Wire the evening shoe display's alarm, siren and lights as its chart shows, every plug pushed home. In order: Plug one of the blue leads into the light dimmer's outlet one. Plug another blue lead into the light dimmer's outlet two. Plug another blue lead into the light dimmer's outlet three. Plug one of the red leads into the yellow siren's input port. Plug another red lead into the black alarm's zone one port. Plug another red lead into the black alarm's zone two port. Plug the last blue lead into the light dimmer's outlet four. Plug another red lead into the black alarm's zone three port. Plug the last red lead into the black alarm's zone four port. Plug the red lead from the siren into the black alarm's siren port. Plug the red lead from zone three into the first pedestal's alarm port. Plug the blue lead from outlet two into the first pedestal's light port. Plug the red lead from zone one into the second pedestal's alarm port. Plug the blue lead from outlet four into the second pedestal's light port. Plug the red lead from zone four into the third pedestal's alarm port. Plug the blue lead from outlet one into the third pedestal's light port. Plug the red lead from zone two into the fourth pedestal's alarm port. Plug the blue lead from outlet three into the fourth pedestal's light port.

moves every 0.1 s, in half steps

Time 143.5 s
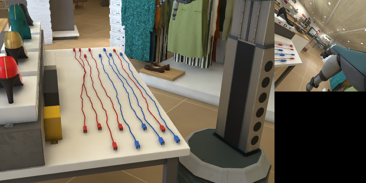C524 R544594733461588527432452556096t515488623i521606624m504606625e564477724

hold
Rm500498500
Ri498500500m500481499
Ri496500500m500456485
Ri495500500m501445462
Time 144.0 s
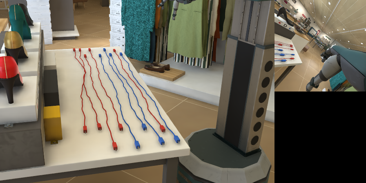C524 R544594733461588527432452556086t515488623i518605624m504572617e564477724

Rm502459456
Ri498500500m502483469
hold
Rm500499494
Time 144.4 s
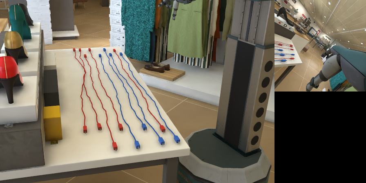C524 R544594733461588527432452556072t515488623i516605624m506544578e564477724

Rt500501500i500499500m500500496
R490500494497498501500t500511501i500489501m500500497
R474500483495494502500t500515501i500488501
R459500469490492505500t500515501i500485501
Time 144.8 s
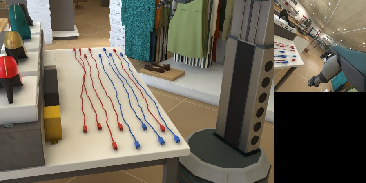C524 R540594731459588524432453556054t515500624i516594625m506544575e563477722

R449500454483490504500t500513500i500486500
R448502436478488506500t500513500i500487500
R452502421474488507500t500513500i500488500
R460500411467490507500t500511500i500488500
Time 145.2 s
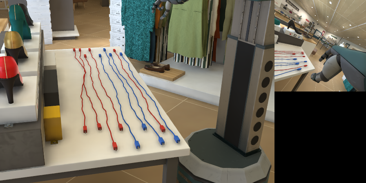C524 R529594716454588505429460558030t515515624i516577625m506544575e557474711

R466500407465492506500t500509500i500488500
R467502408464492503500t500509500i500490500
R463502413465494501500t500509500i499495500
R456502414466496499500t500500499
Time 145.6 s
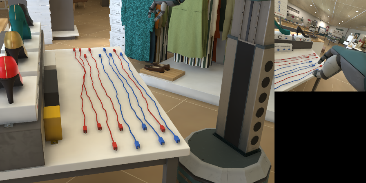C524 R522594696452585480427474563014t515526625i515566625m506544575e553472697

R450502414466496499500t501507498i501490498m500500498
R449502411467496498500t500501500i500499500m500500499
R447502410467496496500t500508499i501493498m500500499
R450502418474496494500t501515497i502488496m500500497
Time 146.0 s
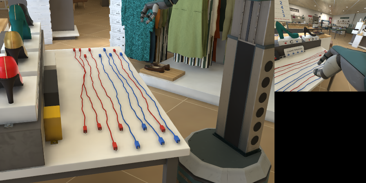C524 R511595676455579458425492566006t516531623i516560624m506544573e552470684

R457502429481496495500t500501500i500499500m500500501
R468500444486496497500t499495501i498508502
R477500459490498498500t499492502i498510503
R487500478494498498500
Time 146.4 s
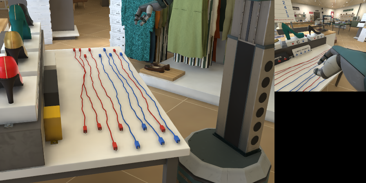C524 R504595665458576450423500564009t515530624i515563625m506544574e552469676

R495500490
Ri500501500
R500500500
hold
B502500503
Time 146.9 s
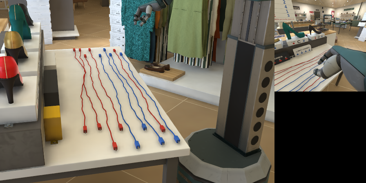C524 R504595665458576449423501564010t515529624i515564625m506544574e552469675

B507500510
B513500520
B520501531
R499502497 B526501541
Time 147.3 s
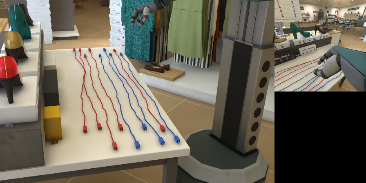C524 R500595652462576446419501558010t515529624i515564625m506544574e548469667

B532501549
B537502556
R499500497 B542502564
B546503569
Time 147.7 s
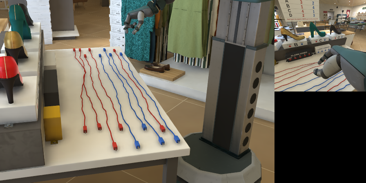C524 R494595618472576441410501543010t515529624i515564625m506544574e539469644

B549503575
B551504577
B552504579
B552504579
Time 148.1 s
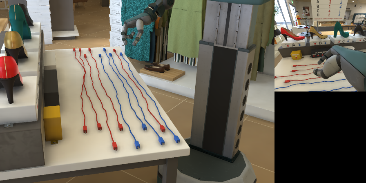C524 R496595573487576436402501520010t515529624i515564625m506544574e534469609

B552504578
B551504576
B548504573
B545503568
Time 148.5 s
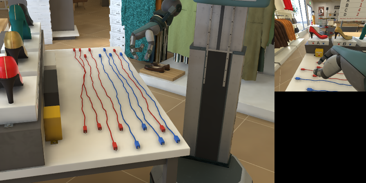C524 R508595530503576435400501497010t515529624i515564625m506544574e536469574

B541503561
B537502555
B532502547
B526502538
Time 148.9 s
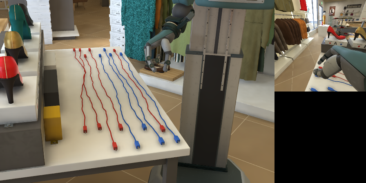C524 R521595502513576436402501481010t515529624i515564625m506544574e543469549

B519501529
R499498504 B512501518
B506501510
hold
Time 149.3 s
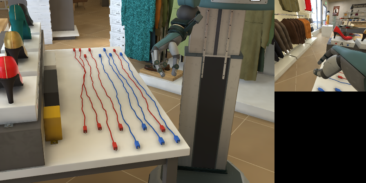C524 R526595495516576437403501477010t515529624i515564625m506544574e547469540

hold
B500500500
R500504500
R500514500e500514500
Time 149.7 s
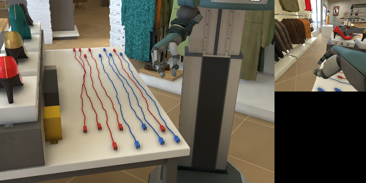C524 R526596495516576437403501477010t515529624i515564625m506544574e546469540

R500526500e501526503
R500538500e501538503
R500546500e498548499
R500556500e496556494
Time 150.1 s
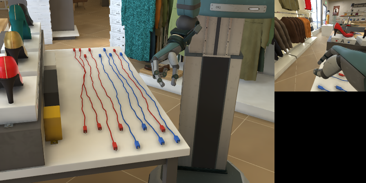C524 R526605495516576437403500477010t515529624i515564625m506544574e546478540

R498550499e497550497
R500542500e500542500
R499542502e500542500
R500544500e498544499
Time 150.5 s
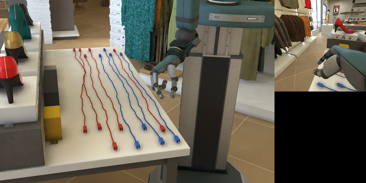C524 R526615495516576437403500477010t515529624i515564625m506544574e546488539

R500540500e500540500
R500538500e502538501
R500540500e500540500
R500540500e500540500
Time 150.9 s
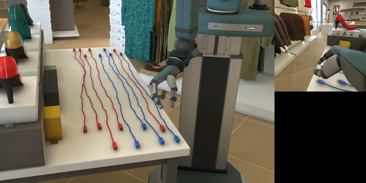C524 R526624495516576437403500477010t515529624i515564625m506544574e546497539

R500540500e500540500
R499540502e500540500
R500538500e500538500
R500532500e503532503
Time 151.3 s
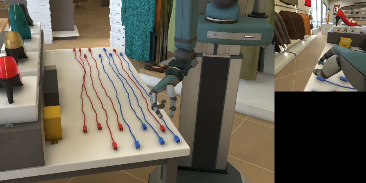C524 R526633495516576437403500477010t515529624i515564625m506544574e546506539

R500522500e506522507
hold
hold
R500502500
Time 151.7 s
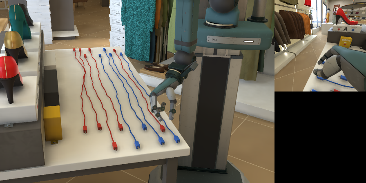C524 R526634495516576437403500477010t515529624i515564625m506544574e547508540

hold
hold
R496512509500502500500
R493524517500504500500
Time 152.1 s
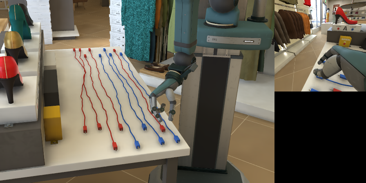C524 R525636496515576436403501478010t515529624i515564625m506544574e546510540

R489534523500504500500
R486542531502506501500
R486542531502506501500
R487536527500506500500
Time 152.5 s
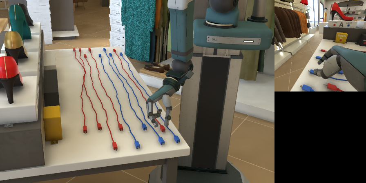C524 R523645502512576437402500482010t515529624i515564625m506544574e540518538

R492528520500504500500
R492518514
R494510509500502500500
R498506506
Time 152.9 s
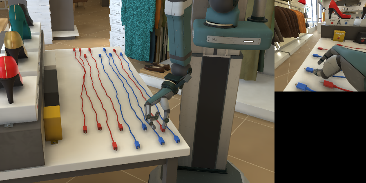C524 R521648505511576436401500484010t515529624i515564625m506544574e537522538

hold
hold
hold
R502506490502496501500
R504516478506492502500
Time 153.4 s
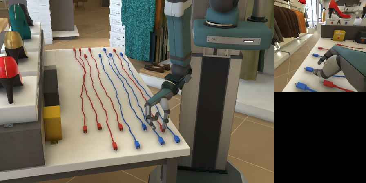C524 R521649504511577437401500483010t515529624i515564625m506544574e537523538

R505526470508490501500
R506530468508488501500
R505526476506492502500
R503518488502496501500
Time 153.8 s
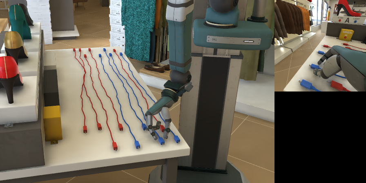C524 R523655498515580442403500476010t515529624i515564625m506544574e539527535

R502508494
R501504496
hold
hold
Rt499504500i500495500
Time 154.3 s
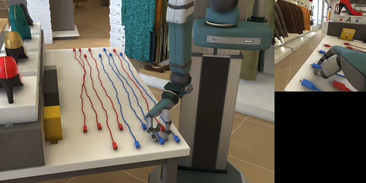C524 R523656498515580442403500475010t516529624i515564625m506544574e539528534

hold
Ri500495500
Rt500504500i501494500
R499504502i501494500
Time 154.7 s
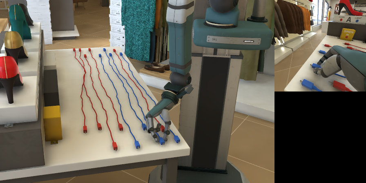C524 R523656497515580442403500475004t516533624i516559626m506544574e539528534

Rt499502500
Rt500506498i501493497m500500499
Rt500512496i502488495m500500497
R500500500t501517494i503484493
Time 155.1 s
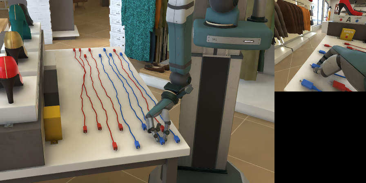C524 R523656498515580442403500475002t517533624i516557625m506544573e539528534

R500482500t500517494m500500497
R497460501t500514495i502486495m500500497
R482442508501506498500t500509497i500491497m500500497
R462434515501512496500t501507498i500493497m500500497
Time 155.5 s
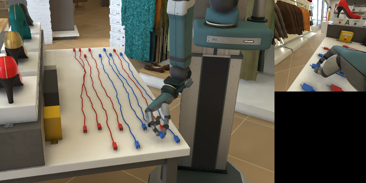C524 R521649498514580442403501477001t515534624i517557626m506544569e540520537

R439432523500518496500m500500497
R424436530500522496500m500500497
R416442534500524494500i501492498m500500497
R411448534498526493500t501508498i501491498m500500497
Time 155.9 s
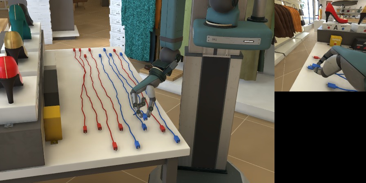C524 R506635504509579440400505492002t516534624i516558625m506544566e538506549

R407452539498526493500
R408456543498526493500t501507498i501492497m500501498
R410460553498526493500t501509498i501491497
R413466563498526493500t502511497i502489496
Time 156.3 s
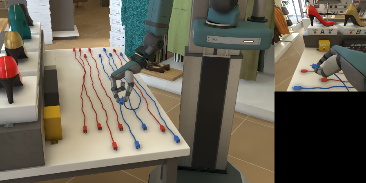C524 R487625513501578437401511511003t516534624i516557626m507545563e536499560

R418474573498528493500t502510497i502491497
R425484582497530492500t502511497i502489496
R433494590497530492500t502513496i502487495
R441500595497530492500t502514495i502486494
